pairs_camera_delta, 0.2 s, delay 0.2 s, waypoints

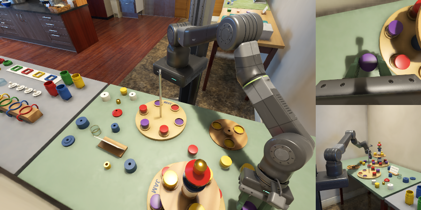R 271 312 442, -17 91 39, -88 -32 34, 40. Base. Camera 626, -3 -70 -72

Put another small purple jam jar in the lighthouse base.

position x=-7 y=-90 z=+62 rotation rx=+1.0 ry=+14.2 rz=+14.9 grip=-11 | base forward=+0 left=+0 turn_left=+0.0
